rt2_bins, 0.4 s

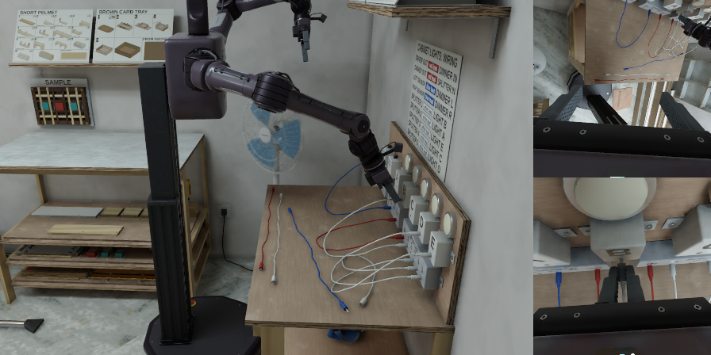R 668 -347 1031, 54 -6 -84, -11 -99 0, 11. L 459 261 1408, 6 -49 -87, -7 -87 49, 110. Base. Camera 204 -1640 1622, 4 93 -37, 100 -5 -1

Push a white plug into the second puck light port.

0 138 127 129 128 128 128 255 128 128 128 128 128 128 0 128 128 128
